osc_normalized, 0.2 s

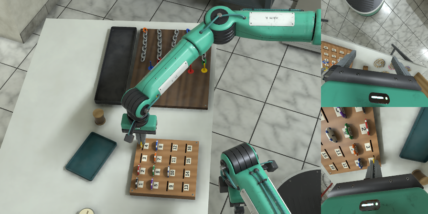R 752 -110 62, 1 0 -100, 99 -17 1, 2. L 495 217 219, 0 0 -100, 0 100 0, 110. Camera 665 837 1476, 1 -61 -79, -100 6 -6

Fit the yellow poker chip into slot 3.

[0.018, 0.112, 0.066, 0.000, 0.000, 0.000, 1.00, 0.000, 0.000, 0.000, 0.000, 0.000, 0.000, -1.00]
